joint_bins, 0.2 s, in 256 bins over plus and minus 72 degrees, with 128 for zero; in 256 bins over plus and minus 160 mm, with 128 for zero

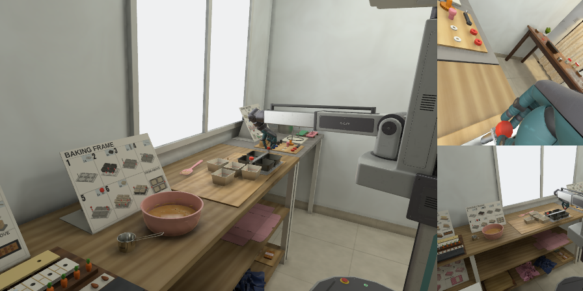R joints 6 85 308 -31 -105 121, 771 -179 95, 0 0 -100, -64 -77 0, 17, tips 14 30 122, 24 62 123, 6 62 123, -7 29 64, -17 31 56. Torso joints 686. Base. Camera -222 1418 570, 64 -72 -25, -74 -67 4

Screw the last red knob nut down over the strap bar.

127 128 104 122 143 105 50 128 124 129 128 130 128 128 130 128 128 128 128 128 128 128 128 128 128 128
